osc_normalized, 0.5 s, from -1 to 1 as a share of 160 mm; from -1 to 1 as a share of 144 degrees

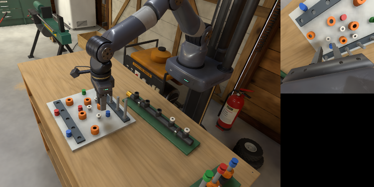R 671 79 91, 1 0 -100, -20 -98 0, 34. Base. Camera 928 588 577, -53 -60 -60, -79 60 10

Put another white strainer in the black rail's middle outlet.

[0.050, -0.049, -0.174, 0.001, 0.009, -0.005, 0.39, 0.000, 0.000, 0.000]
